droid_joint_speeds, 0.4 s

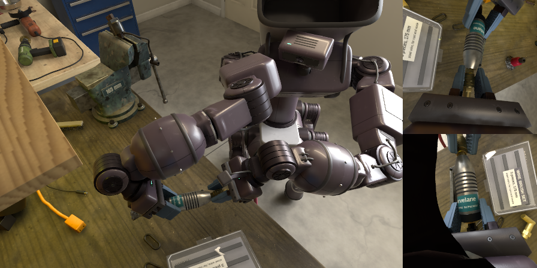R joints 160 24 116 75 -101 -116 9, 798 -376 105, -6 60 -79, 92 34 20, 38. L joints 127 20 -46 75 -104 69 11, 760 -263 111, 12 -74 -67, -92 -34 21, 22. Torso joints 36. Camera 1115 -233 711, -67 -11 -73, -10 99 -6

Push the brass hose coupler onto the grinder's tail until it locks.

[-0.01, -0.05, -0.03, 0.22, 0.00, 0.04, -0.03, 0.70, -0.04, -0.08, 0.00, -0.10, 0.11, -0.02, -0.21, 0.99, 0.000]
